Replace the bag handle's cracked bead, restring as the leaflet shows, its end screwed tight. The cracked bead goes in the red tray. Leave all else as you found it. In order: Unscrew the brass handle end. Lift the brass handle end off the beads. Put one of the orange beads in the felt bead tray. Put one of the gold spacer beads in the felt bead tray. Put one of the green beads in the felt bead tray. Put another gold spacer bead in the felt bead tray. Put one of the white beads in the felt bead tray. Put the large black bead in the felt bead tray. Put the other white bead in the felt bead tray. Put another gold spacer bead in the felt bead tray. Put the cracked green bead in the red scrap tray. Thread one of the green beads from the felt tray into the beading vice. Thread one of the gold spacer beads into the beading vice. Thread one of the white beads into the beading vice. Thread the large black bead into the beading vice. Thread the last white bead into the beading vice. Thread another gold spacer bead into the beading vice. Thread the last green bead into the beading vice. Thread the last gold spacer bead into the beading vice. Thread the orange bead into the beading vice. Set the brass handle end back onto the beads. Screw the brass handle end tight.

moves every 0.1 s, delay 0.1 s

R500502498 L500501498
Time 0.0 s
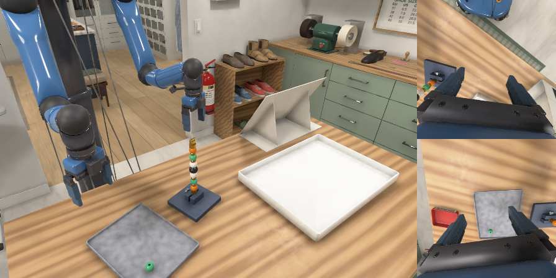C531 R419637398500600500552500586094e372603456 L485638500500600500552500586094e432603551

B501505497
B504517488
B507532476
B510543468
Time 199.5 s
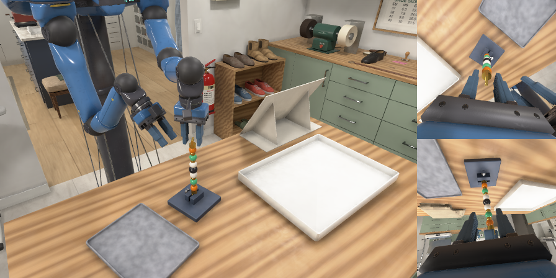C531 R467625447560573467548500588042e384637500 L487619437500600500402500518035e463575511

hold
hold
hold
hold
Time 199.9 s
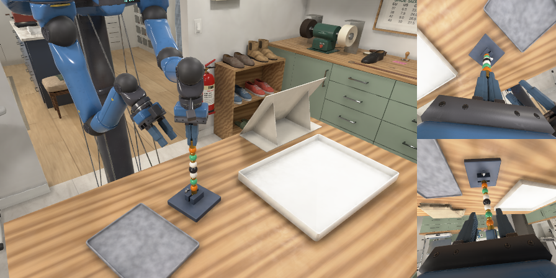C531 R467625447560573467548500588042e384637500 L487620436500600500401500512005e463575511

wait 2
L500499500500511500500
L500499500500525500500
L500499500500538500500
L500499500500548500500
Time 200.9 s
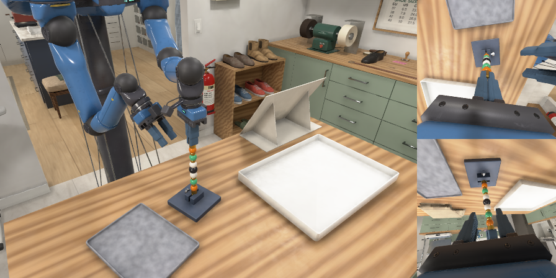C531 R467625447560573467548500588042e384637500 L487620436500600500452500588005e463575511

L500499500500553500500
L500499500500553500500
L500499500500552500500
L500499500500553500500
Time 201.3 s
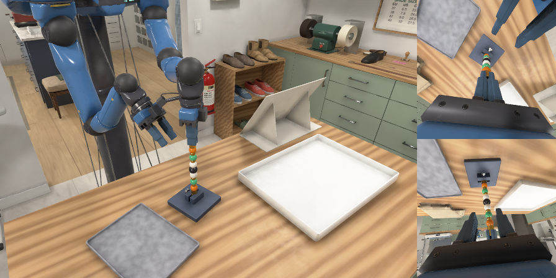C531 R467625447560573467548500588042e384637500 L487620437500600500531500595005e463575511

L500499500500553500500
L500499500500553500500
L500499500500553500500
L500499500500552500500
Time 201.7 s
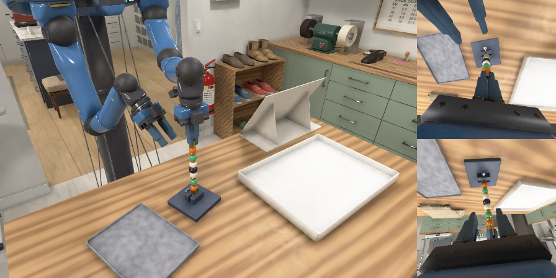C531 R467625447560573467548500588042e384637500 L487620437500600500590500543005e463575511

L500499500500547500500
L500499500500541500500
L500499500500536500500
L500499500500532500500
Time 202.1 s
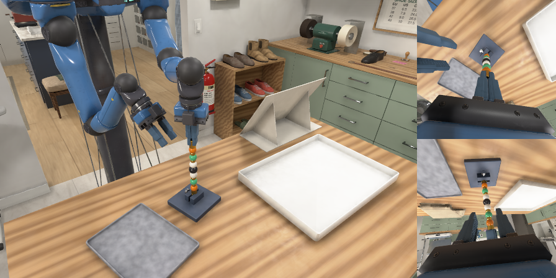C531 R467625447560573467548500588042e384637500 L487620437500600500596500473005e463575511

L500499500500529500500
L500499500500526500500
L500499500500522500500
L500499500500519500500
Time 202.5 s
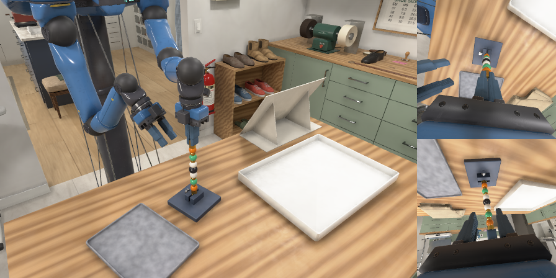C531 R467625447560573467548500588042e384637500 L487620437500600500576500435005e463575511

L500499500500515500500
L500499500500511500500
hold
hold
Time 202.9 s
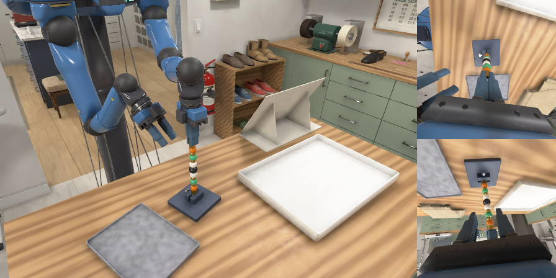C531 R467625447560573467548500588042e384637500 L487620437500600500561500420005e463575511

L500499500500502500540
L500499500500502500540
L500499500500502500540
L500499500500502500540
L500499500500501500540
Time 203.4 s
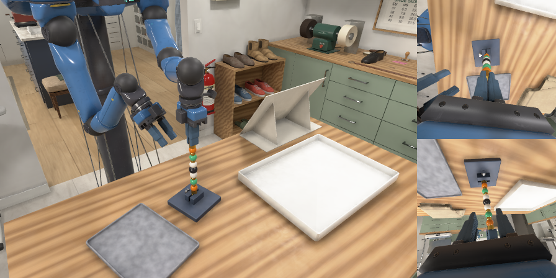C531 R467625447560573467548500588042e384637500 L487620436500600500559500420013e463575511

L499500501500501500529
hold
hold
L500499500
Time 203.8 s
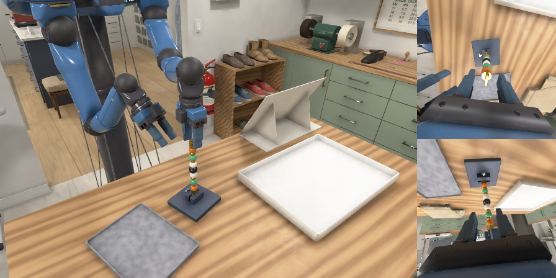C531 R467625447560573467548500588042e384637500 L487619437500600500558500419050e463575511

L500491500
L501483501499499500500
L506485506494495502500
L512493512489491505500
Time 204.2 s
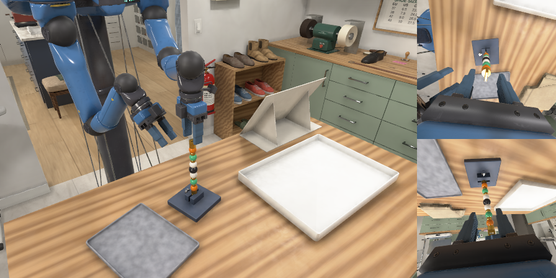C531 R467625447560573468548500588042e384637500 L487615437499600498560499420050e463574511

L517500519486489507500
L521503523484488509500
L523505525484487510500
L524506525483486512500
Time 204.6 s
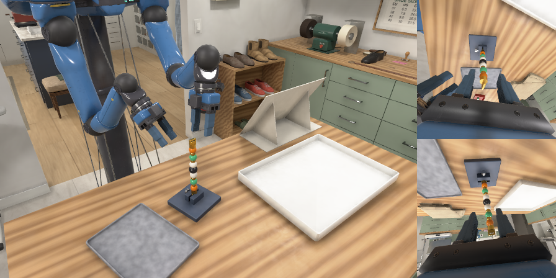C531 R467625447560573468548500588042e384637499 L495615445491596475573489433050e469593522

L523507525483487513500
L523507524484487513500
L521506523484488514500
L520505521485489515500
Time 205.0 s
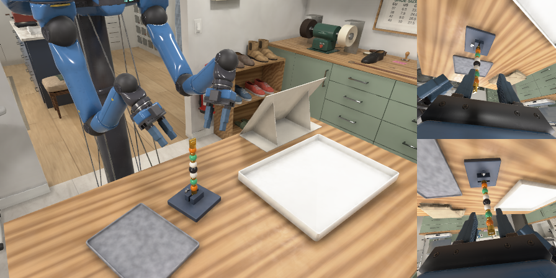C531 R467625447560573468548500588042e384637499 L506617456482584448587490452050e475609539

L516504517487491514500
L511502511489493512500
L505500505493495507500
L501500502
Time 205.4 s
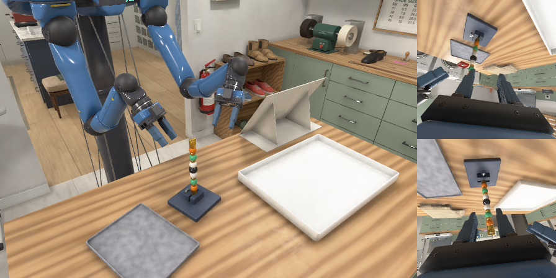C531 R467625447560573467548500588042e384637500 L512619463475568431594500465050e477618552

hold
L500500500
hold
hold
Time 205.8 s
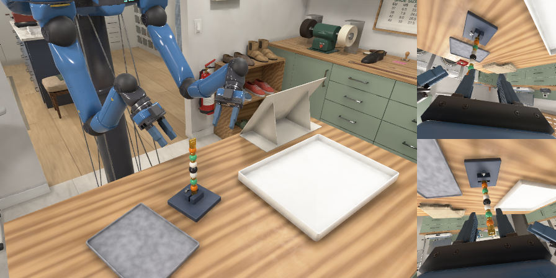C531 R467625447560573467548500588042e384637499 L512619463475567430594500466050e477619553

hold
L500501500
hold
hold
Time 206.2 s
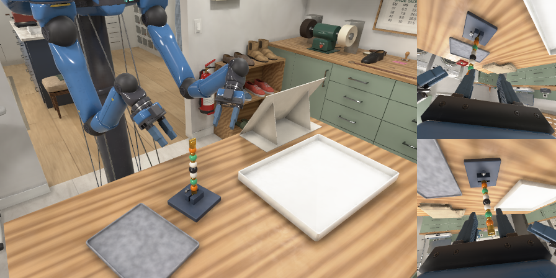C531 R467625447560573467548500588042e384637500 L512619463475567430594500466050e477619553

hold
hold
hold
hold
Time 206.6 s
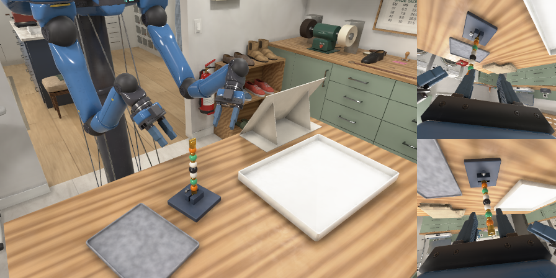C531 R467625447560573467548500588042e384637500 L512619463475567430594500466050e477619553

hold
hold
hold
hold
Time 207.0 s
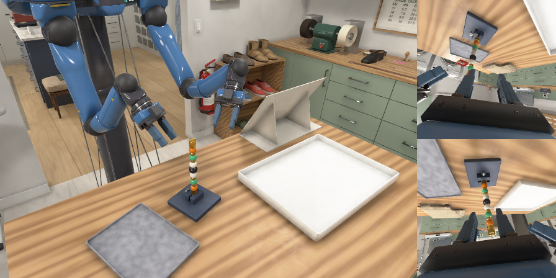C531 R467625447560573467548500588042e384637500 L512619463475567430594500466050e477619553

done
